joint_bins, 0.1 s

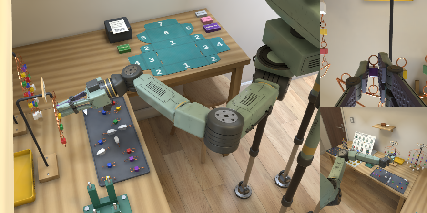R joints -42 104 91 112 -22 -69 -92, 909 -114 232, 98 1 -20, -1 100 0, 13. Torso joints 591. Base. Camera 813 715 983, -19 -68 -71, -95 30 -4

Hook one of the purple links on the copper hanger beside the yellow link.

128 128 127 128 126 128 129 49 128 128 128 128
